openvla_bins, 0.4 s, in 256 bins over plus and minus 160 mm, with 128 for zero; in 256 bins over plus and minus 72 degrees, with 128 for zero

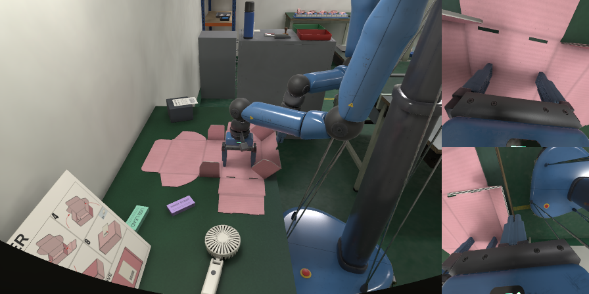R 231 -33 1085, -17 81 56, 98 18 3, 2. L 66 60 1038, 0 83 56, -100 -4 7, 93. Base. Camera 648, -1 -83 -56

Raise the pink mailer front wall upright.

111 115 121 129 124 134 115 128 128 128 128 128 128 252 128 128 128
